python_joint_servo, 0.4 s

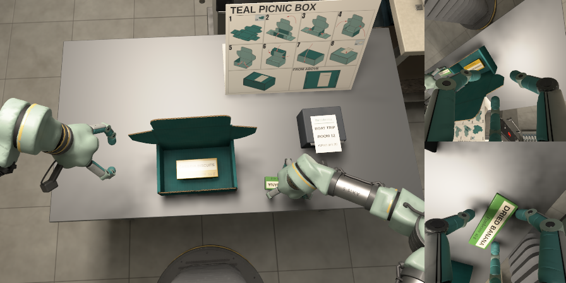R joints 81 46 -110 101 -124 77 42, 469 -265 16, 0 0 -100, -100 9 0, 81, tips 0 -49 146, 42 24 146, -42 24 146. L joints 107 42 -99 91 -100 100 107, 535 205 288, 0 -21 -98, 0 98 -21, 60, tips 0 38 147, 33 -19 147, -33 -19 147. Torso joints 464. Base. Camera 362 -37 1016, 25 -1 -97, -6 -100 0
right.servo_j([1.419, 0.809, -1.928, 1.760, -2.160, 1.340, 0.727])
right.gripper.move(0.081)
right.move_thumb(0.000, -0.049, 0.146)
right.move_index(0.042, 0.024, 0.146)
right.move_middle(-0.042, 0.024, 0.146)
left.servo_j([1.862, 0.735, -1.736, 1.582, -1.752, 1.739, 1.861])
left.gripper.move(0.060)
left.move_thumb(0.000, 0.038, 0.147)
left.move_index(0.033, -0.019, 0.147)
left.move_middle(-0.033, -0.019, 0.147)
torso.move(0.464)
base.move(0.000, 0.000, 0.000)

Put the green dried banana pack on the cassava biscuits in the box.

right.servo_j([1.416, 0.808, -1.928, 1.758, -2.162, 1.336, 0.727])
right.gripper.move(0.071)
right.move_thumb(0.000, -0.044, 0.146)
right.move_index(0.038, 0.022, 0.146)
right.move_middle(-0.038, 0.022, 0.146)
left.gripper.move(0.061)
left.move_index(0.034, -0.019, 0.147)
left.move_middle(-0.032, -0.019, 0.147)
